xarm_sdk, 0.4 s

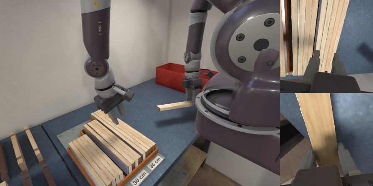R 287 -175 94, -21 12 -97, 83 -50 -25, 46. L 398 197 140, 1 -26 -97, 0 -97 26, 28. Base. Camera 31 448 456, 64 -63 -44, -71 -71 -2
right.set_servo_cartesian([287.0, -175.5, 93.8, -165.8, 0.3, 58.8])
right.set_gripper_position(420)
left.set_servo_cartesian([398.2, 197.4, 139.6, 165.0, -0.7, 0.0])
left.set_gripper_position(256)
base.move(0.0, 0.0, 0.0)

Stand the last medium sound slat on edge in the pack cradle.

right.set_servo_cartesian([287.3, -109.3, 112.8, -153.8, -0.6, 35.9])
right.set_gripper_position(329)
left.set_servo_cartesian([367.4, 130.1, 175.1, 148.9, -0.3, 0.3])
